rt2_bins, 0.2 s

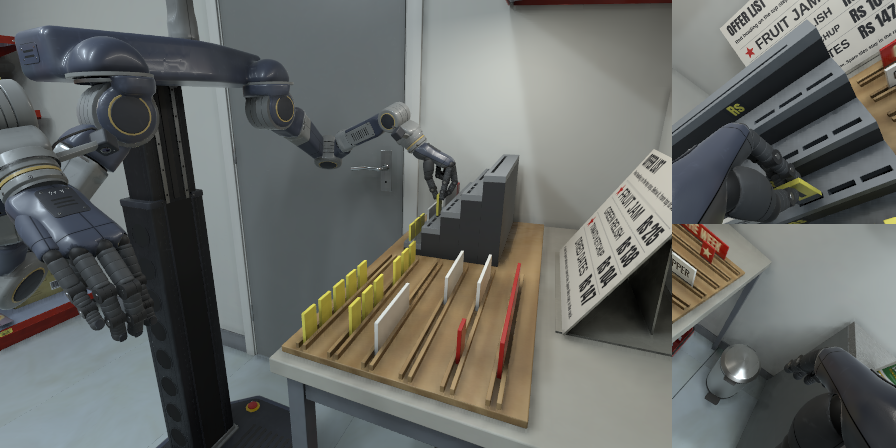R 320 -422 176, 0 0 -100, 100 0 0, 96, tips 15 -12 123, 21 106 124, 4 106 125, -13 107 122, -28 104 102. L 490 374 146, 7 0 -100, -99 -14 -7, 1, tips 14 -38 125, 25 -52 126, 6 -56 125, -10 -43 56, -22 -42 50. Base. Camera 729 -638 378, -46 84 -29, 88 47 -3

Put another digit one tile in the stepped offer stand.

0 128 128 128 128 128 128 0 128 128 128 128 128 128 128 128 128 128 128 128 128 128 128 128 128 127 128 128 130 255 128 128 128 128 128 128 128 128 128 128 128 128 128 128 128 128 128 128
